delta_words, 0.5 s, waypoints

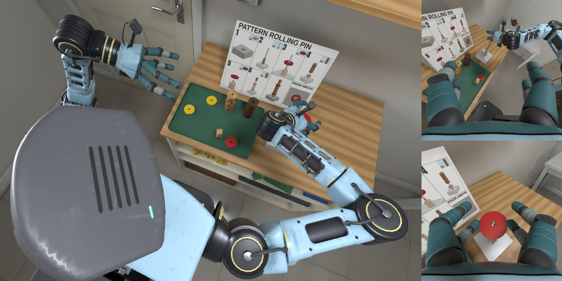R 364 644 312, 77 50 39, 45 0 -89, 65, tips 19 -41 131, 19 41 131, -19 36 132, -19 -30 132. L -81 465 339, 89 44 -7, 10 -36 -93, 112, tips 19 66 131, 19 -66 131, -19 -66 131, -19 66 131. Base. Camera 894, 4 95 32, 100 -4 0

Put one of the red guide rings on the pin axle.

R down 84 tipaway 0 open 1t500500500i500500500m500490499r500511498 L right 0 B500500500
